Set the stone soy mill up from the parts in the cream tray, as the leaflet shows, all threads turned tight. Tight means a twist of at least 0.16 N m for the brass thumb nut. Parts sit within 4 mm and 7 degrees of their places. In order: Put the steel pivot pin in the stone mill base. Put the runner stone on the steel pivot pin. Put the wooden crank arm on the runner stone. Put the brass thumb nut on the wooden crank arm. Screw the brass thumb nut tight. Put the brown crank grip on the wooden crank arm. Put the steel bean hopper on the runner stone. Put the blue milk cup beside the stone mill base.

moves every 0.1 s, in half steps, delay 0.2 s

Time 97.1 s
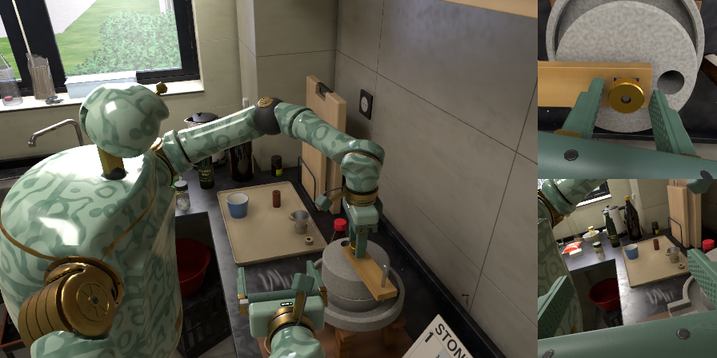C529 R503623388487508599599502513110e459657300 L545649430500600500474500597044e501591488

L498500499496384499500
L500500500498384499500
L498500499498386499500
L498500499498386499500
L499498502498386499500
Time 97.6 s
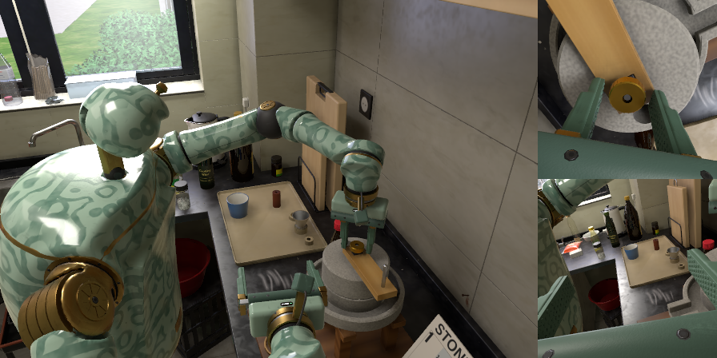C529 R503623388487508599599502513110e459657300 L545649430500600500402500520044e502594489

L499498502497386498500
L497500500497384498500
L497500500498384499500
L498498499498386499500
L498500499498386499500e503522502
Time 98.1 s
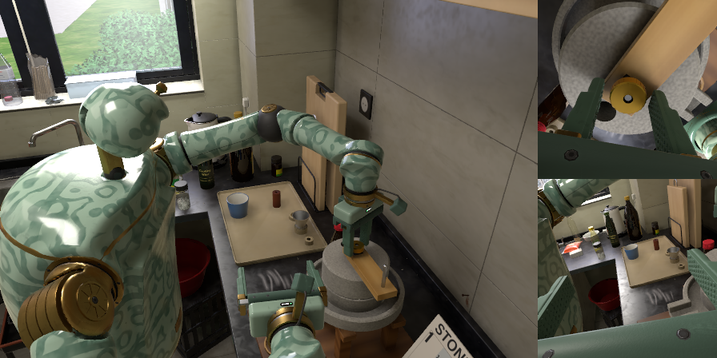C529 R503623388487508599599502513110e459657300 L545649430500600500438500421044e503596490

L498500499498386499500
L500500500498384499500
L500500500498384499500
L499500502498386499500
L497500500497386498500
